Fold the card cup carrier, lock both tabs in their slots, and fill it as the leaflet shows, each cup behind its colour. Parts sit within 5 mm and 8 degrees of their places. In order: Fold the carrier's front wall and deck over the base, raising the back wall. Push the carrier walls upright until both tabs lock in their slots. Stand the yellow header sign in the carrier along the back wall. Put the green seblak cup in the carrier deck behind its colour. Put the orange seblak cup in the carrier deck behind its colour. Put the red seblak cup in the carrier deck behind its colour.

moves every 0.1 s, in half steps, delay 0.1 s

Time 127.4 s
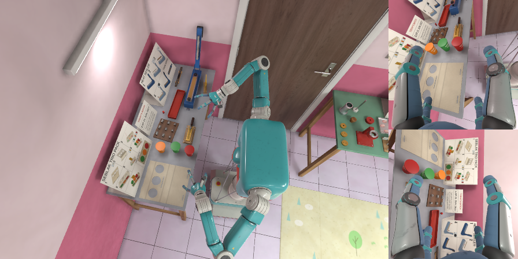C563 R518805451422555470445462574126t500427623i572500623m500572623r428500623e611785517 L505833343481563576587475542126t500573623i573500623m500427623r427500623e540838246

R502498499 L500498500
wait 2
R501498502
Re495508504
hold
Re493510504
hold
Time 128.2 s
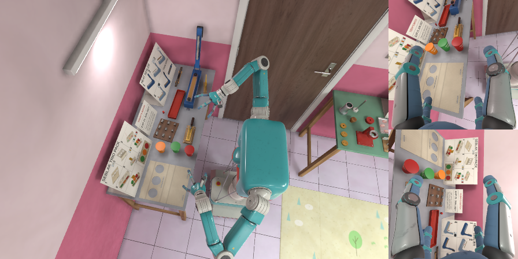C563 R518805451422555471445462575126t500427623i572500623m500572623r428500623e611786517 L505833343481563576587475542126t500573623i573500623m500427623r427500623e540838246

R502496499e493510504
Re491514505
Re490516506
Re487518506
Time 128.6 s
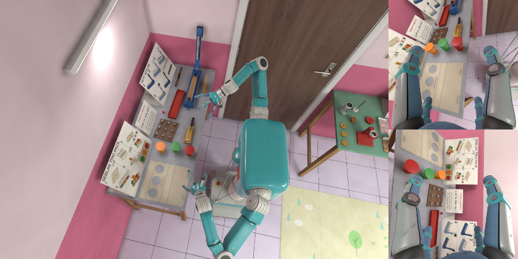C563 R518805451422555471445462575126t500427623i572500623m500572623r428500623e609788518 L505833343481563576587475542126t500573623i573500623m500427623r427500623e540838246

Re485522508
Re481530509 L503498500
Re471540510
Re464550510
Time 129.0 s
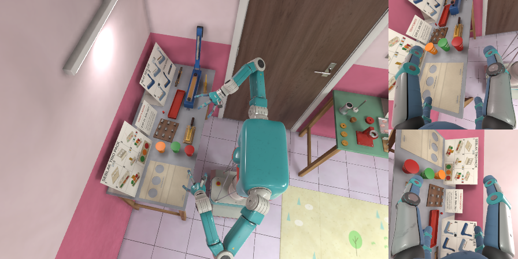C563 R518805451422555471445462575126t500427623i572500623m500572623r428500623e606793520 L505833343481563576587475542126t500573623i573500623m500427623r427500623e540838246

Re458560510
R500498500e450562504
Re448564501
Re451558495
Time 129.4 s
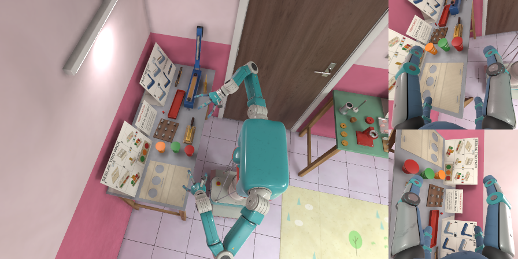C563 R518805451422555470445462575126t500427623i572500623m500572623r428500623e597805521 L506833343481563576587475542126t500573623i573500623m500427623r427500623e540838246

hold
R502496499
hold
hold
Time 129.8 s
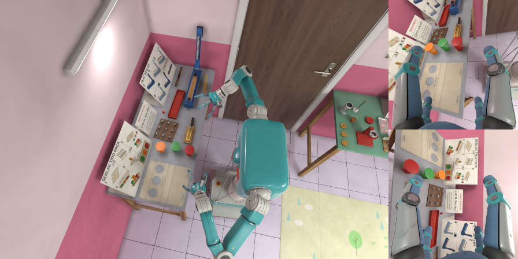C563 R517805451422555470445462575126t500427623i572500623m500572623r428500623e590813521 L505833343481563576587475542126t500573623i573500623m500427623r427500623e540838246

hold
B500500502
B498500509
B496500521
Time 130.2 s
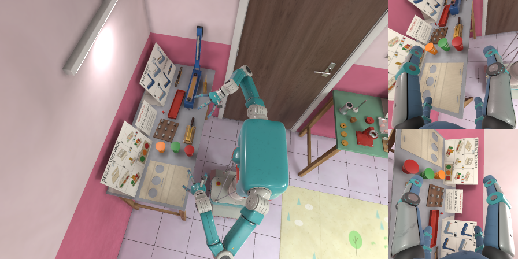C563 R518805451422555470445462575126t500427623i572500623m500572623r428500623e590812521 L505833343481563576587475542126t500573623i573500623m500427623r427500623e540838246

B494500533
L503496497 B492501544
R499498498 L500498497 B490502554
B489503564
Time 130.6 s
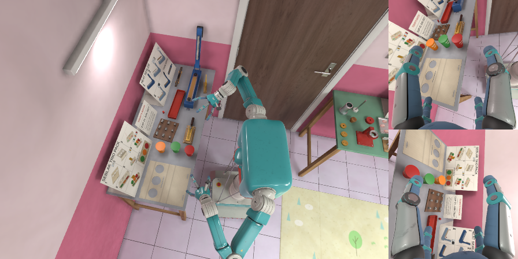C563 R514805444424555464439462570126t500427623i572500623m500572623r428500623e581812520 L511833335475563574584475549126t500573623i573500623m500427623r427500623e553838242

B487504574
L503498500 B486505581
R502498499 B486507588
R500498497 L502498499 B486508593
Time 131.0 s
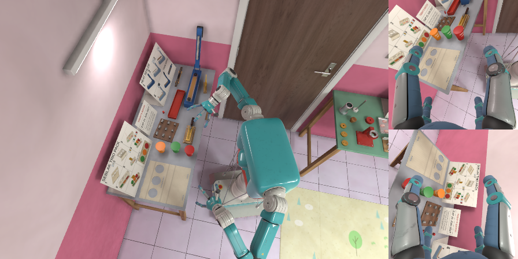C563 R508805429432555452428462558126t500427623i572500623m500572623r428500623e561812515 L524833321463563569574475563126t500573623i573500623m500427623r427500623e582838236

B486510595
B487511596
B489513594
B491514588
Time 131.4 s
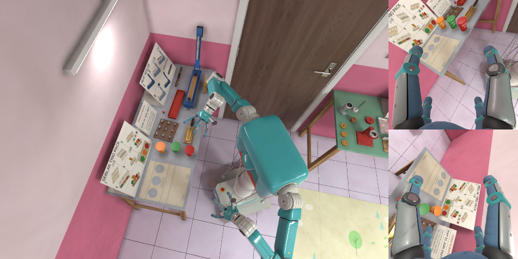C563 R505805410443555439418462542126t500427623i572500623m500572623r428500623e539812505 L543833308449563559560475577126t500573623i573500623m500427623r427500623e617838236

B492515578
B494517564
B496518551
R500498500 L499498498 B497519536
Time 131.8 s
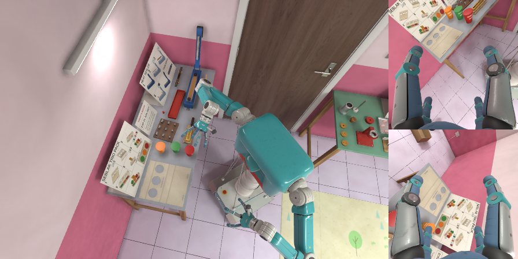C563 R504805391455555429411462527126t500427623i572500623m500572623r428500623e520812491 L560833298439563549545475586126t500573623i573500623m500427623r427500623e645838241

L497498500 B499520519
B508521514
R501498502 B522522509
L495502491 B536520499
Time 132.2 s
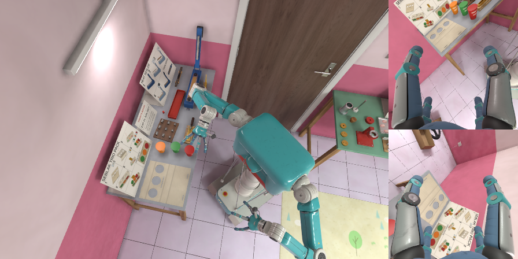C563 R503805381462554425409462518126t500427623i572500623m500572623r428500623e508812480 L568832293435563543536476590126t500573623i573500623m500427623r427500623e658838244

R490502498 B546518498
R495498504 B553517502
B553517503
B548517501
